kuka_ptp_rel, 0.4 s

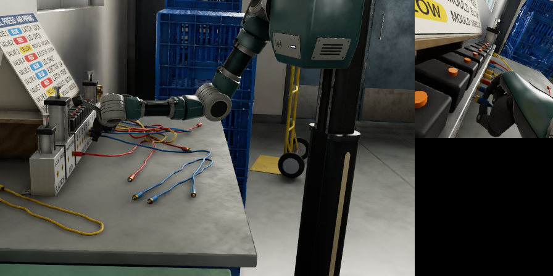R joints 21 13 -9 74 -44 -96 113, 543 -394 41, 23 -41 -88, -31 -89 33, 1, tips 17 35 107, 18 57 109, 7 45 63, -10 43 56, -22 42 51. Torso joints 762. Base. Camera 776 1119 492, -37 -89 -28, -93 37 5

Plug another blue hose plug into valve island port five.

PTP_REL {A1 2.15, A2 -0.35, A3 -0.09, A4 -2.93, A5 -0.10, A6 0.82, A7 0.28}
GRIP(0.0)
SET_index({index_x -0.2, index_y 0.3, index_z 1.0})
SET_base({forward -0.2, left 0.0, turn_left -0.06})
